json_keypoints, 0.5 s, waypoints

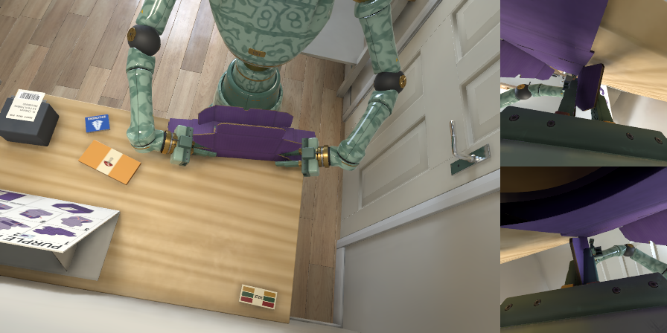R 525 -55 36, -18 92 -34, -98 -16 9, 3. L 493 154 42, 12 -90 -42, 98 17 -9, 22. Base. Camera 933 38 948, -40 3 -92, -21 97 13
{"right": {"points": [546.7, -166.2, 76.2, 535.7, -53.6, 34.7, 513.5, -57.3, 36.7]}, "left": {"points": [478.2, 262.0, 92.8, 513.4, 157.8, 40.4, 471.9, 150.5, 44.2]}, "base": [0.0, 0.0, 0.000]}

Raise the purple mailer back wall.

{"right": {"points": [546.6, -165.9, 75.8, 534.8, -53.4, 34.5, 515.2, -56.7, 36.1]}, "left": {"points": [480.2, 243.6, 83.8, 515.4, 139.4, 31.4, 474.0, 132.0, 35.2]}, "base": [-0.1, 0.0, 0.000]}
